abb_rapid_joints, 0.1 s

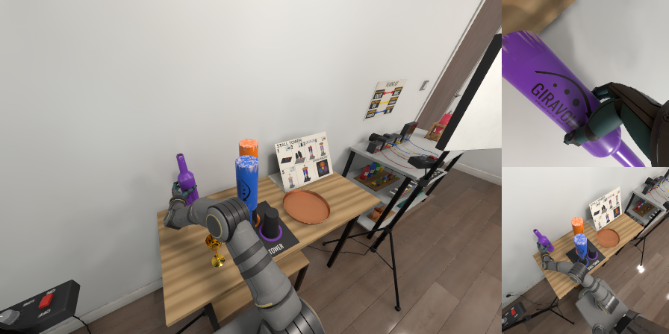R joints -8 52 20 82 40 -59 -131, 703 95 186, 62 -78 0, 78 62 1, 63, tips 13 1 105, 19 76 105, 4 77 105. Torso joints 455. Base. Camera 19 118 706, 73 -39 -56, -47 -88 0
MoveAbsJ [-7.6,51.6,19.9,81.7,39.9,-59.3,-131.5], vmax, fine, tool0;
g_MoveTo 63.0;
Set_thumb [12.9,1.1,105.0];
Set_index [18.6,76.4,105.4];
Set_middle [3.8,76.9,105.3];
Set_torso [455.0];
Set_base [0.0,0.0,0.0];

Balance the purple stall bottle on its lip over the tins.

MoveAbsJ [-7.5,50.4,20.2,82.2,40.5,-58.9,-132.2], vmax, fine, tool0;
g_MoveTo 48.2;
Set_thumb [13.0,42.2,98.1];
Set_index [16.8,47.2,101.5];
Set_middle [3.6,61.7,103.1];
